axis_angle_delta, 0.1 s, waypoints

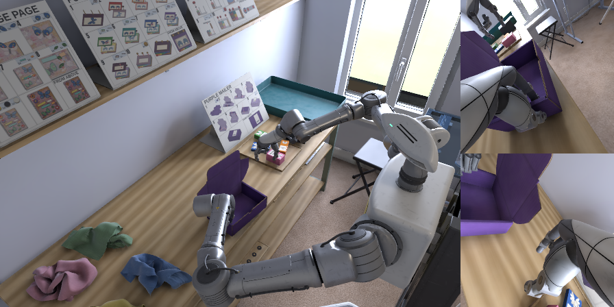R 647 -274 128, 3 -4 -100, 83 56 0, 39, tips 12 13 134, 16 89 136, 7 47 80, -11 44 71. L 611 89 35, 0 1 -100, -4 100 1, 0, tips 17 -39 134, 21 -59 133, 7 -49 67, -11 -46 60. Base. Camera 36 859 1172, 46 -64 -62, -82 -58 -1

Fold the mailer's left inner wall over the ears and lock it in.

right position: 0.8 -4.3 0.0; rotation: -0.38 -0.31 -0.87 3.7; gripper: 3.9; thumb: 0.0 0.0 0.0; index: 0.0 0.0 0.0; middle: 0.0 -0.2 0.0; ring: 0.0 0.0 -0.1
left position: -0.1 0.0 0.0; rotation: -0.73 0.20 -0.66 0.6; gripper: 0.0; thumb: 0.3 -2.1 -0.8; index: 0.1 1.5 -0.7; middle: 0.0 0.1 0.1; ring: 0.0 0.1 0.1
base: 0.0 0.0 0.0
